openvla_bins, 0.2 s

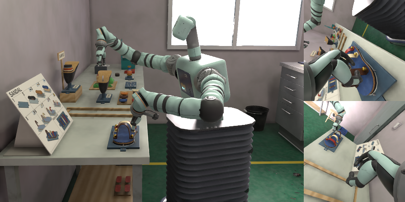R -278 -195 1704, 9 96 25, -22 26 -94, 12, tips 15 22 90, 15 57 92, 5 37 62. L -88 129 1344, -35 90 24, 1 27 -96, 10, tips 14 -23 90, 15 -55 91, 5 -37 57. Base. Camera 548, 1 -96 -27

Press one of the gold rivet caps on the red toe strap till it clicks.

129 127 128 128 128 128 38 128 128 128 128 128 128 128 128 128 131 103 122 128 128 128 35 128 128 128 128 127 128 128 128 130 128 128 128
